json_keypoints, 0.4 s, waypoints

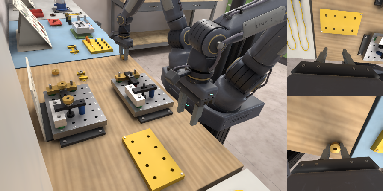R 270 -448 14, 0 0 -100, 32 -95 0, 32. L 389 279 173, 0 0 -100, 0 -100 0, 50. Base. Camera 733 600 540, -42 -70 -57, -88 46 8
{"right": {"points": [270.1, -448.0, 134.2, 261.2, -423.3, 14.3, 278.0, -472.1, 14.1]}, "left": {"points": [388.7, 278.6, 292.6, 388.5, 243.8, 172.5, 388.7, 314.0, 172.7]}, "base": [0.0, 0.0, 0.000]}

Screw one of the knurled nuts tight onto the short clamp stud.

{"right": {"points": [275.3, -432.1, 180.6, 271.3, -422.7, 60.6, 279.1, -441.1, 60.6]}, "left": {"points": [388.8, 278.6, 292.6, 388.6, 243.8, 172.5, 388.8, 314.0, 172.7]}, "base": [0.2, -0.1, 0.000]}
